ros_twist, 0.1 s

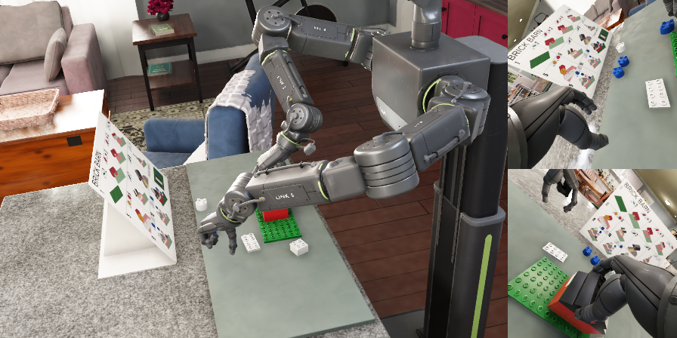R 443 -24 103, 0 0 -100, 100 -5 0, 57, tips 12 5 104, 20 75 105, 5 75 105, -8 35 48, -18 34 43. L 608 162 92, 0 0 -100, -70 72 0, 44, tips 13 -11 105, 20 -67 105, 5 -68 105, -8 -34 55, -18 -33 50. Base. Camera 670 1156 853, -13 -86 -50, -97 21 -9

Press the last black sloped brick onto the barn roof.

right_twist: {linear: {x: 0.009, y: -0.003, z: 0.040}, angular: {x: 0.00, y: 0.00, z: 0.00}}
right_gripper: {position: 0.042}
right_thumb: {thumb_x: 0.001, thumb_y: -0.019, thumb_z: 0.010}
right_index: {index_x: 0.001, index_y: 0.011, index_z: 0.000}
right_middle: {middle_x: 0.001, middle_y: 0.011, middle_z: 0.000}
right_ring: {ring_x: 0.000, ring_y: 0.000, ring_z: 0.000}
right_little: {little_x: 0.000, little_y: 0.000, little_z: 0.000}
left_twist: {linear: {x: 0.000, y: 0.000, z: 0.000}, angular: {x: 0.00, y: 0.00, z: 0.00}}
left_gripper: {position: 0.045}
left_thumb: {thumb_x: 0.000, thumb_y: 0.000, thumb_z: 0.000}
left_index: {index_x: 0.000, index_y: 0.000, index_z: 0.000}
left_middle: {middle_x: 0.000, middle_y: 0.000, middle_z: 0.000}
left_ring: {ring_x: 0.000, ring_y: 0.000, ring_z: 0.000}
left_little: {little_x: 0.000, little_y: 0.000, little_z: 0.000}
cmd_vel: {linear: {x: 0.000, y: 0.000}, angular: {z: 0.00}}
